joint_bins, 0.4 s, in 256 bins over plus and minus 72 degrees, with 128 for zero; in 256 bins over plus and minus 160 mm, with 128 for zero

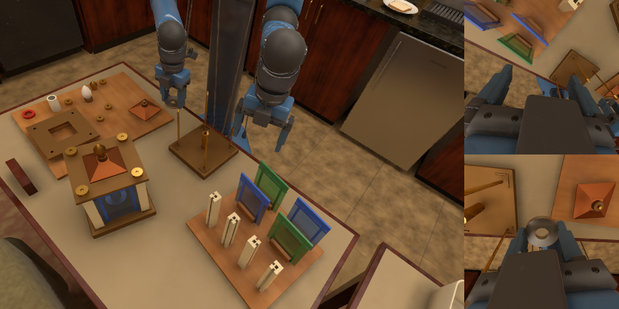R joints -35 3 93 0 -96 40, 387 -3 131, 0 0 -100, -9 -100 0, 51. L joints 11 24 91 0 -115 -11, 557 312 281, 0 0 -100, 0 -100 0, 94. Torso joints 815. Base. Camera 1026 358 765, -62 -13 -77, -36 93 13

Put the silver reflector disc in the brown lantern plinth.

117 151 105 128 128 140 112 128 128 128 128 128 128 255 128 128 128 128
